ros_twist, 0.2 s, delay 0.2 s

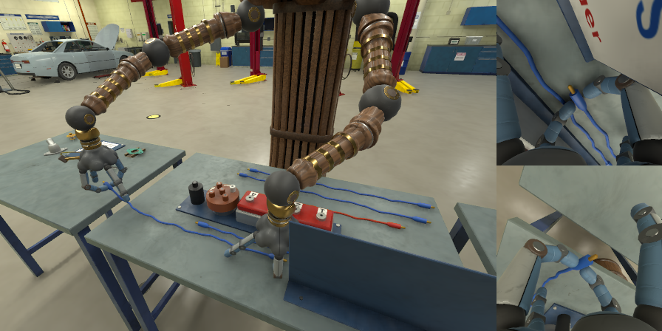R 763 -575 80, 0 1 -100, -98 20 0, 11, tips 0 -15 161, 116 0 177, 0 15 161, -116 0 177. L 774 109 3, -8 -3 -100, 95 31 -8, 26, tips 0 22 163, 146 0 157, 0 -23 163, -146 0 158. Base. Camera 1211 215 592, -79 -34 -51, -39 92 -2

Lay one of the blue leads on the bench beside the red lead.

right_twist: {linear: {x: 0.000, y: 0.000, z: 0.000}, angular: {x: 0.00, y: 0.00, z: 0.00}}
right_gripper: {position: 0.000}
right_thumb: {thumb_x: 0.000, thumb_y: 0.000, thumb_z: 0.000}
right_index: {index_x: 0.000, index_y: 0.000, index_z: 0.000}
right_middle: {middle_x: 0.000, middle_y: 0.000, middle_z: 0.000}
right_ring: {ring_x: 0.000, ring_y: 0.000, ring_z: 0.000}
left_twist: {linear: {x: 0.002, y: -0.001, z: 0.003}, angular: {x: 0.00, y: 0.00, z: 0.00}}
left_gripper: {position: 0.000}
left_thumb: {thumb_x: 0.000, thumb_y: -0.022, thumb_z: -0.001}
left_index: {index_x: 0.000, index_y: 0.000, index_z: 0.000}
left_middle: {middle_x: 0.001, middle_y: 0.016, middle_z: 0.000}
left_ring: {ring_x: 0.000, ring_y: 0.000, ring_z: 0.000}
cmd_vel: {linear: {x: 0.000, y: 0.000}, angular: {z: 0.00}}
